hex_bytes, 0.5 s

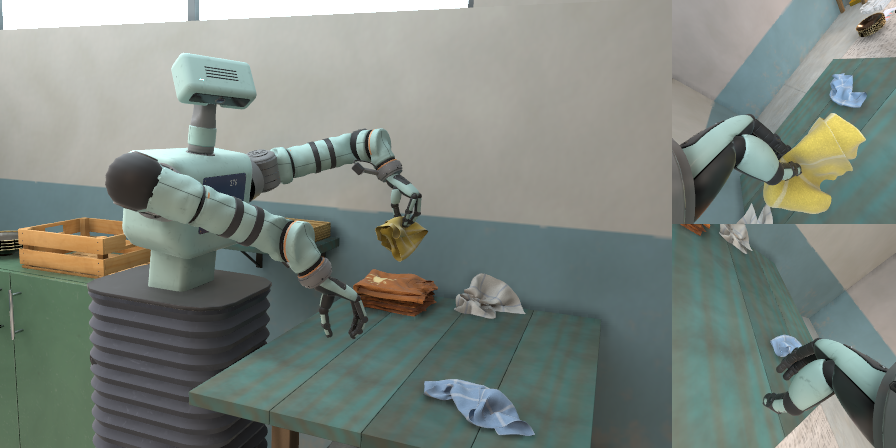R 20 390 1128, 0 100 0, 98 0 19, 31, tips 13 18 105, 18 61 105, 3 61 106. L 169 231 1444, 0 100 -1, -85 0 52, 1, tips 13 -26 105, 18 -39 104, 4 -39 105. Base. Camera 1324, 0 16 99, 100 -3 0

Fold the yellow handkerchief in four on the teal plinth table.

7FF7FF8018008008009FE800800800800800800800800800802800800800800800FFF80080080080080080080080080081A81E7C4
